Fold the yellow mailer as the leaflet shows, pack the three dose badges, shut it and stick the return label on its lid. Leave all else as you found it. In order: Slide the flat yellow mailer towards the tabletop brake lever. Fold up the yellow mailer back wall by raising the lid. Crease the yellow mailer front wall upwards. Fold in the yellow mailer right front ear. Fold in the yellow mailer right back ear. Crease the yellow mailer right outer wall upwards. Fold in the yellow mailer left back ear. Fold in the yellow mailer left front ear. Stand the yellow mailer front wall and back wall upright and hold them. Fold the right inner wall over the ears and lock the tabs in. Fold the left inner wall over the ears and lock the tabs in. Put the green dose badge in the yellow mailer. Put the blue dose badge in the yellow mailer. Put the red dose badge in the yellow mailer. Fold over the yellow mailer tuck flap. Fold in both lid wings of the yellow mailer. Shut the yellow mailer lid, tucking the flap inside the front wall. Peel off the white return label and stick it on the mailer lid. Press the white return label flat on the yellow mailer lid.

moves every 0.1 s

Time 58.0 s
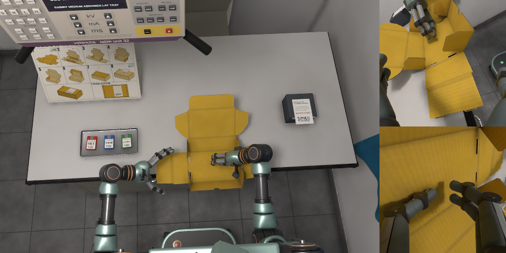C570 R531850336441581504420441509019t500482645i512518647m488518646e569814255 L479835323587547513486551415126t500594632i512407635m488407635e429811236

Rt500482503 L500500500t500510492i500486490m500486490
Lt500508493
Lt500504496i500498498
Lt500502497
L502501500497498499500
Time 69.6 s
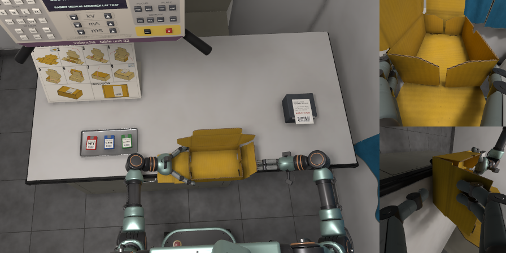C570 R570838329416555503446417486043t500469646i512529647m488529646e622800248 L502848333596528506506499400126t500579644i512422644m488424646e451814252

R474492495501501497500
R484494497500500498500
R494498498
hold
L500500499501500500500
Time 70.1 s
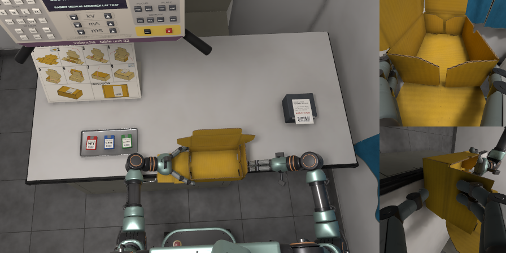C570 R564837328418557504443419486043t500469646i512529646m488529646e618803247 L502848333596528506506500400126t500579644i512422644m488424646e451814252

R500499499
hold
R498499500
R491499499500500499500
R484499499500501498500
R481500499500501497500
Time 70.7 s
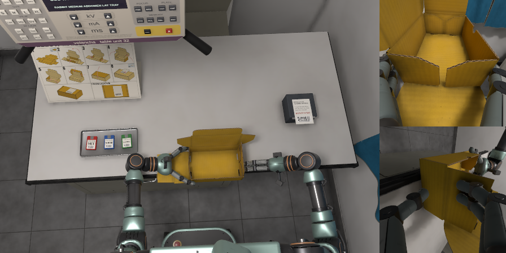C570 R561837328418558504442419486043t500469646i512528646m488529646e616804247 L502848333596528506506500400126t500579644i512421644m488424646e451814252

R480502500500501495500
R481504501501501492500i500503501 L500499499
R483507501501502488500
R488509500501502486500i500505502
R493510499501502485500
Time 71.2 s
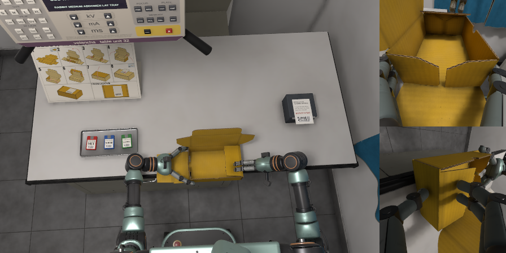C570 R553840329429570506429430487044t500469646i512530646m488529646e604810247 L502848333596528506506500400126t500579644i512421644m488423645e451814252

R496510496501502484500
R497509495501502485500
R498506496501502491500i500499500
Ri500498500
R501501499500500499500
